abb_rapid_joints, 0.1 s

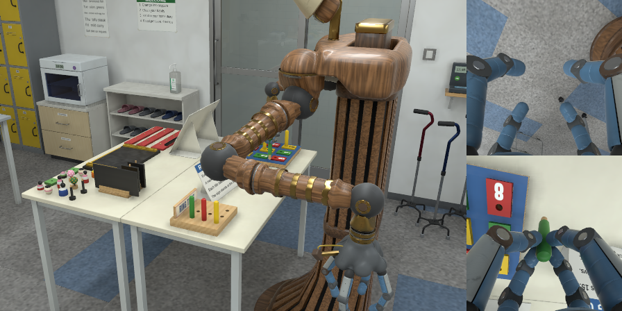R joints 93 94 -114 129 78 -69 -18, 426 -486 937, 0 1 -100, 56 83 1, 15, tips 0 -18 178, 17 0 178, 0 17 178, -18 0 178. L joints 71 80 92 105 -79 -90 -10, -225 737 996, 0 0 -100, 97 -23 0, 80, tips 0 49 179, 49 0 179, 0 -50 179, -50 0 179. Torso joints 388. Base. Camera -312 1719 1755, 37 -85 -37, -92 -40 1
T_ROB_R: MoveAbsJ [92.6,93.7,-114.2,128.5,77.7,-68.6,-18.3], vmax, fine, tool0;
T_ROB_R: g_MoveTo 15.3;
T_ROB_R: Set_thumb [0.0,-17.9,177.9];
T_ROB_R: Set_index [16.9,0.3,178.0];
T_ROB_R: Set_middle [-0.2,17.1,177.7];
T_ROB_R: Set_ring [-18.0,0.0,178.0];
T_ROB_L: MoveAbsJ [71.0,79.5,92.4,105.3,-79.1,-90.3,-9.5], vmax, fine, tool0;
T_ROB_L: g_MoveTo 79.6;
T_ROB_L: Set_thumb [0.0,49.5,179.0];
T_ROB_L: Set_index [49.1,0.0,178.8];
T_ROB_L: Set_middle [0.0,-49.7,178.9];
T_ROB_L: Set_ring [-49.7,0.0,178.9];
Set_torso [388.1];
Set_base [0.0,0.0,0.0];

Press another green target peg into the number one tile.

T_ROB_R: MoveAbsJ [95.8,95.6,-113.9,123.0,81.4,-66.8,-27.8], vmax, fine, tool0;
T_ROB_R: g_MoveTo 0.4;
T_ROB_R: Set_thumb [0.0,2.7,165.0];
T_ROB_R: Set_index [-12.5,0.1,157.4];
T_ROB_R: Set_middle [0.1,-11.7,158.8];
T_ROB_R: Set_ring [11.8,0.1,158.0];
T_ROB_L: MoveAbsJ [71.0,79.9,92.0,105.5,-79.5,-90.6,-9.6], vmax, fine, tool0;
T_ROB_L: g_MoveTo 79.5;
T_ROB_L: Set_thumb [0.0,49.3,179.6];
T_ROB_L: Set_index [49.5,0.0,178.9];
T_ROB_L: Set_middle [0.0,-49.4,178.9];
T_ROB_L: Set_ring [-49.4,0.0,178.9];
Set_torso [382.8];
